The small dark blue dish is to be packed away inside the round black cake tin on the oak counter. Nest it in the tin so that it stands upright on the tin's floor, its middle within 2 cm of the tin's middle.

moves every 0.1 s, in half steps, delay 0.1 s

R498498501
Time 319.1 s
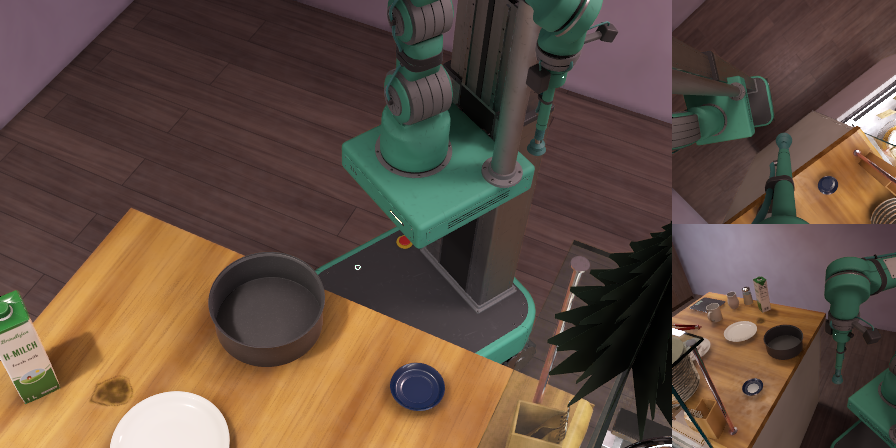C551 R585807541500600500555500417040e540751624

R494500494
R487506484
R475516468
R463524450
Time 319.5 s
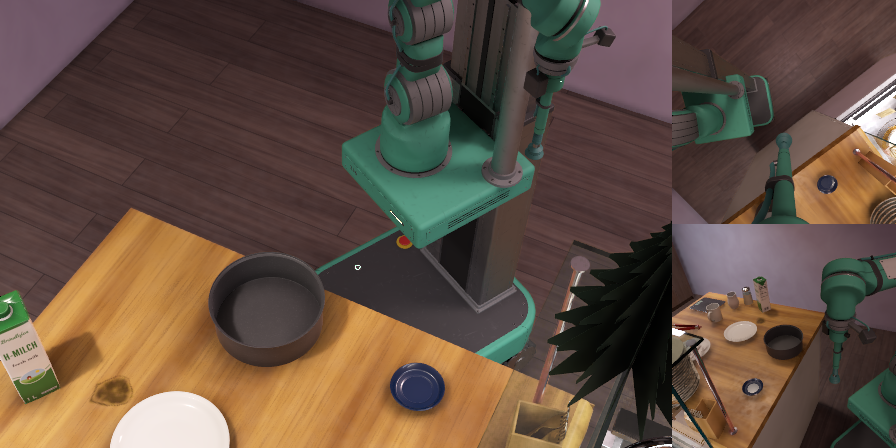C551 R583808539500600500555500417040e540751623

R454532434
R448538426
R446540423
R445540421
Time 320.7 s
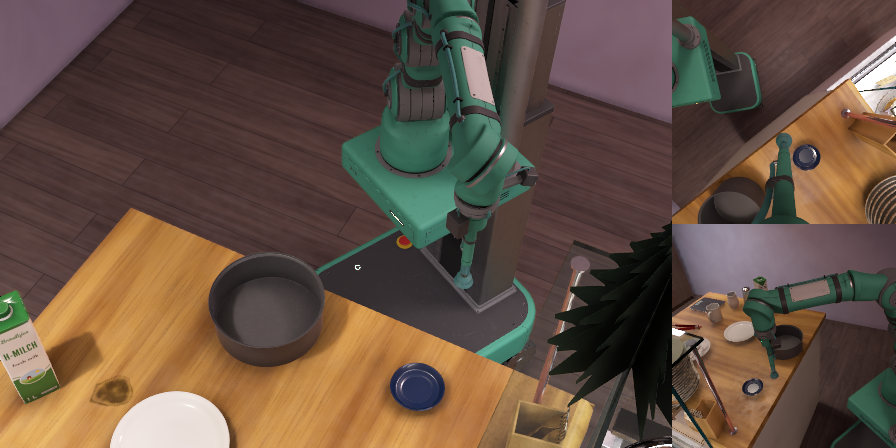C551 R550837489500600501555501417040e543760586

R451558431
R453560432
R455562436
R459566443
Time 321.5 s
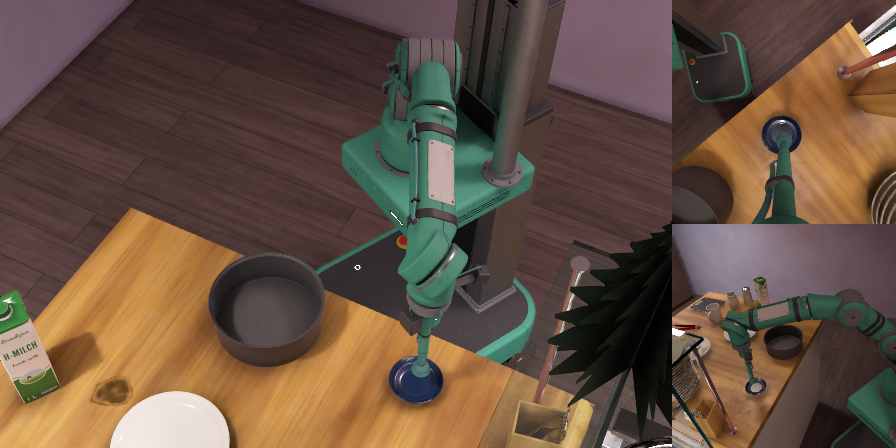C551 R533864464500600501555501417040e537777560

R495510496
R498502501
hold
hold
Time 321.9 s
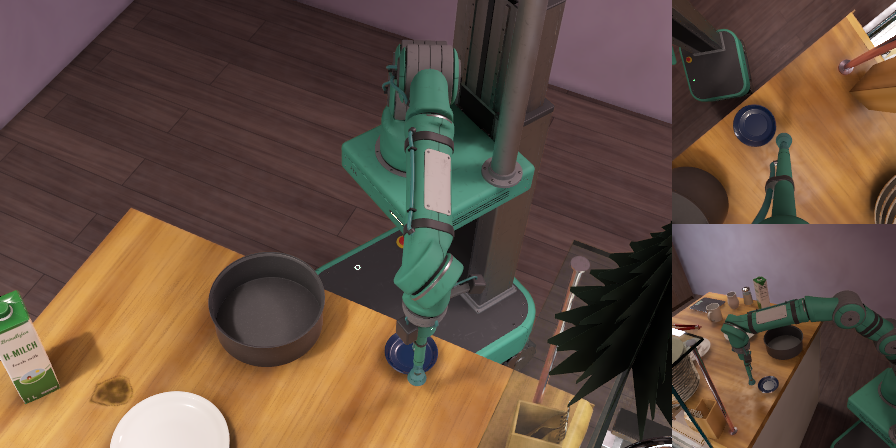C551 R532867462500600500555500417040e536778558

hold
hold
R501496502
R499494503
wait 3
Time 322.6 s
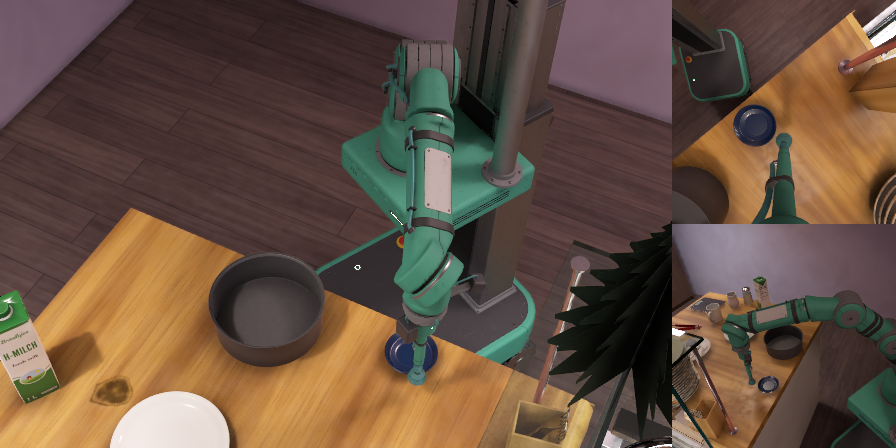C551 R532866462500600500555500417040e536778558

R501498513
R498498526
R496496546
R493498561500500500460
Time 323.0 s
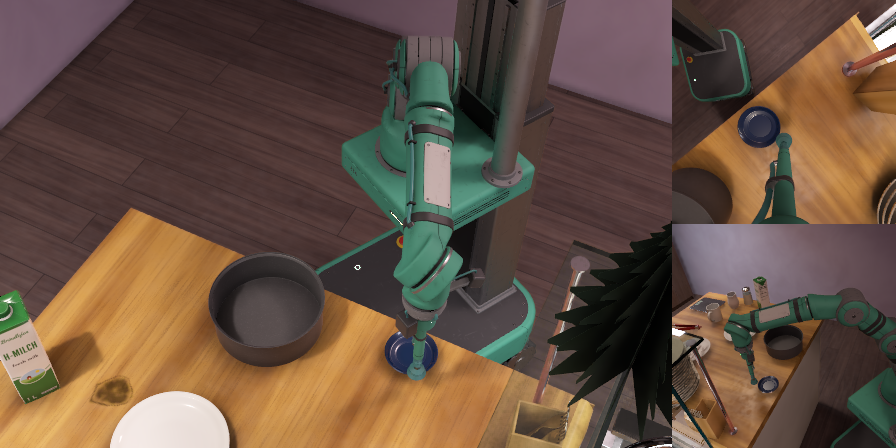C551 R532866466500600500555500417040e536776560

R495504565
R495516557
R495528537
R497534520
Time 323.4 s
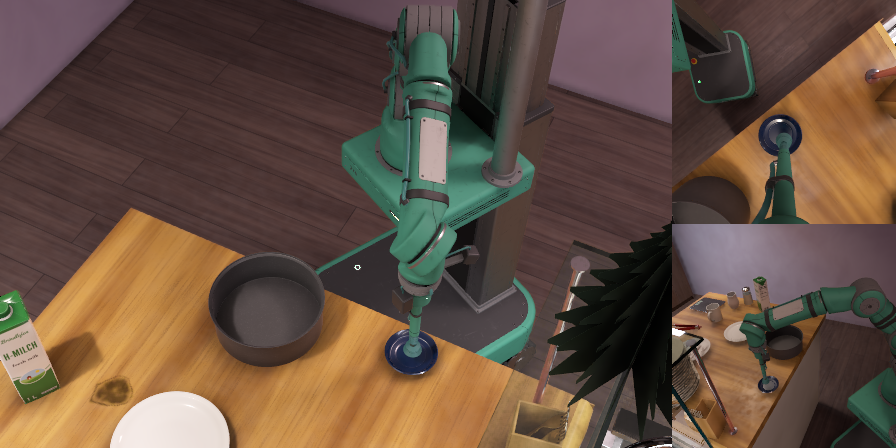C551 R531869478500600500555500417000e536769571

R499532507
R499526503
R499518503
R499508503
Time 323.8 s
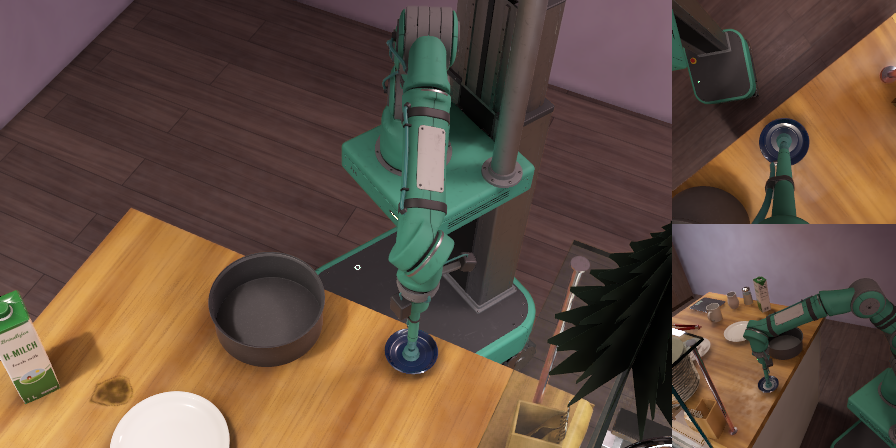C551 R531876480500600500555500417000e536769571

hold
hold
R498498501
R498488501
R497468499
